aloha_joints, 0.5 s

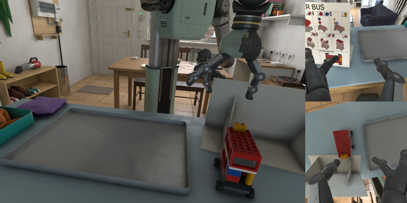R joints 111 36 -123 74 -76 20 -96, 626 -335 270, 1 -4 -100, -74 -67 2, 82, tips 0 -51 145, 23 102 129, 0 49 147, -23 102 129. L joints 7 29 -81 131 36 -43 87, 345 -112 182, 62 -65 -44, -74 -66 -7, 90, tips 0 55 145, 23 -102 129, 0 -52 147, -23 -102 129. Torso joints 788. Base. Camera 887 -752 410, -76 52 -38, 54 84 6
[0.119, 0.499, -1.406, 2.280, 0.620, -0.752, 1.523, 0.71, 0.000, 0.055, 0.145, 0.023, -0.102, 0.129, 0.000, -0.052, 0.147, -0.023, -0.102, 0.129, 1.934, 0.621, -2.144, 1.292, -1.326, 0.341, -1.673, 0.65, 0.000, -0.051, 0.145, 0.023, 0.102, 0.129, 0.000, 0.049, 0.147, -0.023, 0.102, 0.129, 0.788, 0.000, 0.000, 0.000]

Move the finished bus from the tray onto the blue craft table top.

[0.119, 0.498, -1.406, 2.280, 0.621, -0.753, 1.521, 0.71, 0.000, 0.055, 0.145, 0.023, -0.102, 0.129, 0.000, -0.052, 0.147, -0.023, -0.102, 0.130, 1.946, 0.636, -2.143, 1.311, -1.337, 0.342, -1.673, 0.65, 0.000, -0.051, 0.145, 0.023, 0.102, 0.129, 0.000, 0.049, 0.147, -0.023, 0.102, 0.129, 0.788, 0.000, 0.000, 0.000]
